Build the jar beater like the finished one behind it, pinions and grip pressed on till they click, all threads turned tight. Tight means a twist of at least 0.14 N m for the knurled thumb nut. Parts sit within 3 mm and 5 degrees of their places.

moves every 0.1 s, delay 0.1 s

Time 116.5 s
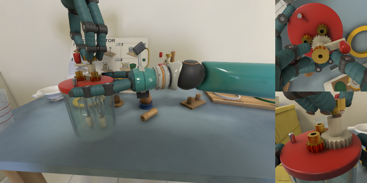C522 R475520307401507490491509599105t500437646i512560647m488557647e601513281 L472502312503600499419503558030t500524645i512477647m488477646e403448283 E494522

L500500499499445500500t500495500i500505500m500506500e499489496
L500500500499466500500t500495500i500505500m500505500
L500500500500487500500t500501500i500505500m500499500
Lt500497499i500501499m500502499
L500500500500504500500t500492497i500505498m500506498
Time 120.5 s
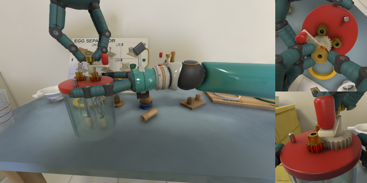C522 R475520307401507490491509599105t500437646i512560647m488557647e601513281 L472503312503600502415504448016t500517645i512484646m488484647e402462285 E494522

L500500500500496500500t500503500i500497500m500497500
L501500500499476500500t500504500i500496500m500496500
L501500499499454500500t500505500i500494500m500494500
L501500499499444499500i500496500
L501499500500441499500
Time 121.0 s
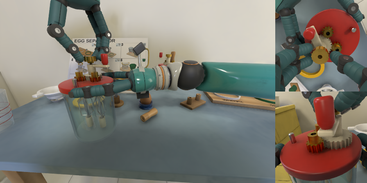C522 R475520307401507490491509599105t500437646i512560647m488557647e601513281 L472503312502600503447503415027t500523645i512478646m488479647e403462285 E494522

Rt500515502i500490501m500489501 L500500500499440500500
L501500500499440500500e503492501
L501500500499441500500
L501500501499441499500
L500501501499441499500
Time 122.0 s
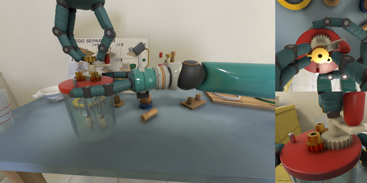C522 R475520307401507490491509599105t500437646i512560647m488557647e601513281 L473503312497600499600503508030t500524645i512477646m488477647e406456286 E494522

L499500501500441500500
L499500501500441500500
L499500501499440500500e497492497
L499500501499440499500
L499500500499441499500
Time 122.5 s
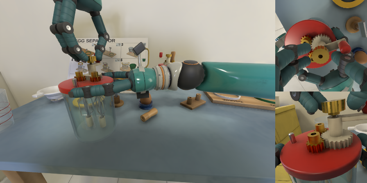C522 R475520307401507490491510599105t500437646i512560647m488557647e601513281 L473503312499600497537503593030t500524645i512477646m488477647e405453285 E494522

L499500500499441500500
L499500500499441500500
L500500499499441500500
L500500499499441500500e496490495
L499500500499441500500t500496500i500504500m500504500
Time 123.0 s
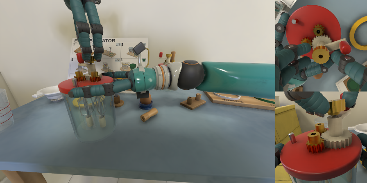C522 R475520307401507490491509599105t500437646i512560647m488557647e601513281 L472503312502600497433504574030t500524645i512477646m488477647e403450284 E494522

L499499500500441499500t500495500i500510500m500505500
L500501499500446499500i500504500m500505500
L500500499499466500500t500495500i500505500m500505500
L500500500499488500500t500498500i500500501m500505500
L500500500500498500500t500499500i500501500m500501500
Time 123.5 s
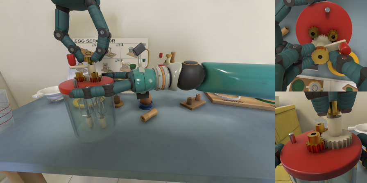C522 R475520307401507490491509599105t500437646i512560647m488557647e601513281 L472503312504600500400504498019t500519646i512483647m488483647e402446282 E494522

L500500500500504500500t500494498i500505498m500503498
L500500501500525500500t500489496i500509496m500507497
L500500501501547500500t500490496i500508497m500506498
L501500501501556500500t500491496i500508497m500506498
L501500501501559501500t500491497m500506498e504505504
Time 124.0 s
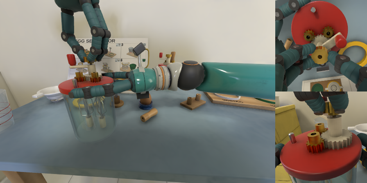C522 R475520307401507490491509599105t500437646i512560647m488557647e601513281 L472503312503600499410504543016t500517645i512484646m488484646e402448282 E494522

L501499501501559501500m500507498
L501499500501560500500t500490497i500508498
L501500500501559500500t500489496i500509498m500508498
L501500500501559500500t500491496i500507498m500506498
L501500500501559501500
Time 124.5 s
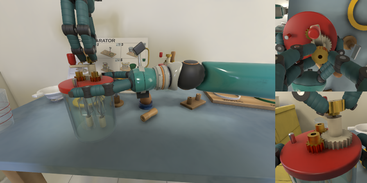C522 R475520307401507490491509599105t500437646i512560647m488557647e601513281 L472503312500600497498503600015t500517645i512485646m488485646e404452284 E494522

L501500499501560501500t500490496i500507497
L501500499501559500500e503502502
L501500499501559500500m500505498
L501500499501559500500m500506498
L500500499501560501500
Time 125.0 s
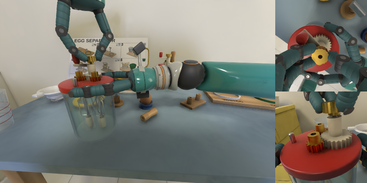C522 R475520307401507490491509599105t500437646i512560647m488557647e601513281 L473503312497600499588503547015t500517645i512485646m488485646e406454286 E494522

L500500499501559501500
L500500499501559500500
L500500499500559500500
L499500499501559500500
L499500499501559500500t500491497i500507498m500505499e496502498
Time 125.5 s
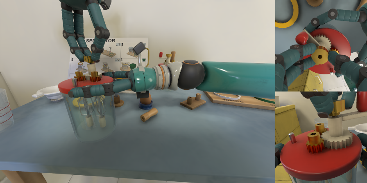C522 R475520307401507490491509599105t500437646i512560647m488557647e601513281 L473503312497600502581503441015t500517645i512485646m488485646e405458286 E494522

L499499499501559501500
L499500500501559501500
L499500500501559500500m500506498
L499500500501559500500
L499500500501559501500
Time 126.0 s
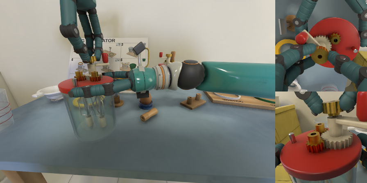C522 R475520307401507490491509599105t500437646i512560647m488557647e601513281 L472503312501600504484504401016t500517645i512484646m488484646e403460285 E494522

L499500501501559501500
L500500501500555500500
L500500501500535500500t500490496i500508497
L500500500500513500500t500491497
hold
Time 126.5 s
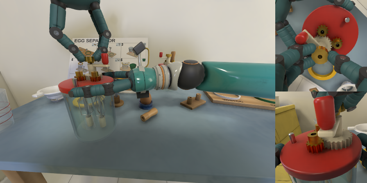C522 R475520307401507490491509599105t500437646i512560647m488557647e601513281 L472503312503600502415504448015t500517645i512485646m488485646e403463285 E494522

hold
Lt500493497i500505498m500504498
Lt500498499i500502499m500501499
Lt500501500i500499500m500499500
L500500500500496500500t500502500i500498500m500498500
L500500500500476500500t500503500i500497500m500497500
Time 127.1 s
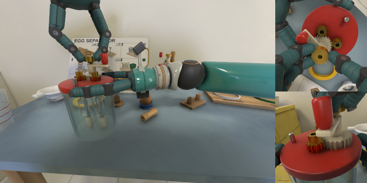C522 R475520307401507490491509599105t500437646i512560647m488557647e601513281 L472503312503600502415504447018t500519645i512483646m488483646e403463285 E494522

L500500500499454500500t500504500i500496500m500496500e500492499
L501500500499443500500t500505500i500494500m500495500
L501500500499441500500t500503500i500496500
L501500499499440500500
L501500500499440499500
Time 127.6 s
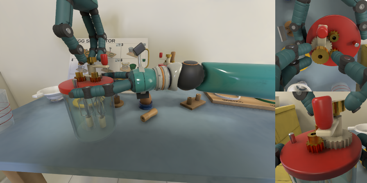C522 R475520307401507490491510599105t500437646i512560647m488557647e601513281 L472503312500600503488503401029t500524645i512477647m488478646e403461285 E494522

L501500500500441499500
L501500500499441500500e503492501
L501500501499441500500
L500500501499441500500
L500500501499441500500
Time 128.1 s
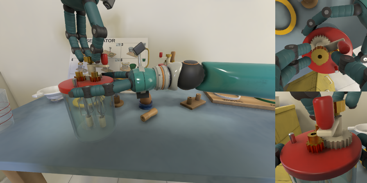C522 R475520307401507490491509599105t500437646i512560647m488557647e601513281 L473503312497600502584504445030t500524645i512477647m488477646e405458286 E494522

L500500501499441500500
L500500501500441500500
L500500500500441500500e499493498
L500500501499441499500
L500500501499440499500
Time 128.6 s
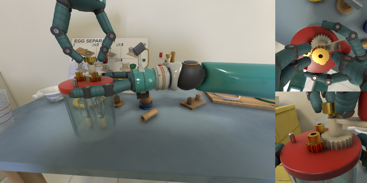C522 R475520307401507490491509599105t500437646i512560647m488557647e601513281 L473503312497600499586503550030t500524645i512477647m488477646e406456286 E494522

L499501500499441500500
L499499501499441500500
L499499501499441500500e496490496
L499500500499441500500
Rt500516502i500491501 L499500499500441500500
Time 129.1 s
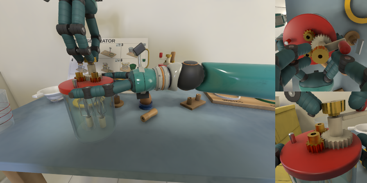C522 R475520307401507490491509599105t500437646i512560647m488557647e601513281 L473503312500600496493504600030t500524645i512477647m488477646e405452285 E494522

L499500500500441500500
L499500500499441499500
L500500499499441499500t500496500i500504500m500504500
L499500499499441500500t500495500i500505500m500510500
L500500499499445500500t500495500i500505500m500504500
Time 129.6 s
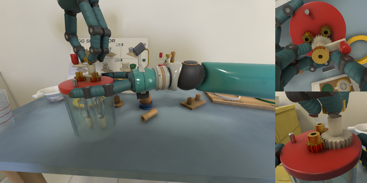C522 R475520307401507490490509599105t500437646i512560647m488557647e601513281 L472503312503600499408503539026t500522645i512479647m488479646e402449283 E494522

L500500499500466499500t500495500i500505500m500505500e499492497
L500500500500487500500t500499500i500505500m500504500
Lt500498499i500501499m500502499
L500500500500504500500t500492497i500504498m500506498
L500500500500525500500t500486495i500508497m500509497
